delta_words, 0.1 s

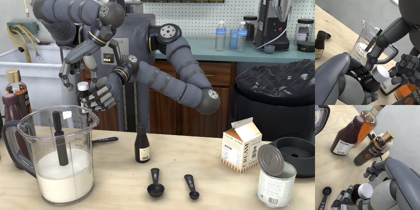R -231 316 868, -1 100 3, -99 0 -15, 48, tips 15 16 125, 24 78 125, 6 79 125, -10 40 66, -22 39 60. L -226 363 868, -84 34 -41, -44 0 90, 27, tips 14 -20 124, 21 -62 126, 4 -62 126, -12 -62 121, -27 -56 109. Camera 498, -1 41 91, 100 2 0

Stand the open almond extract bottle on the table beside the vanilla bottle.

R away 2 tipaway 1 tipright 1 close 10t501512499i499494500m500494499r500500500l500500500 L right 0 close 15t505454481i499527487m501515494r501505498l500500500
